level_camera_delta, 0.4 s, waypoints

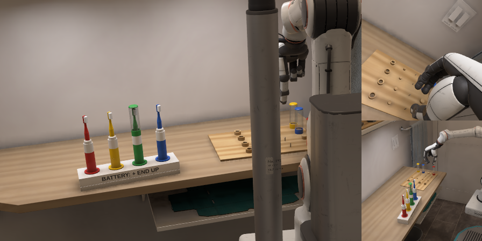R 278 449 1532, -2 100 -1, 0 1 100, 35, tips 21 38 176, 34 94 178, 9 95 178, -14 57 94, -30 56 85. Camera 639, -3 31 95, 100 8 0

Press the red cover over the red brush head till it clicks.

R593551521500514498500t500500500i500500500m500500500r500500499l500500500
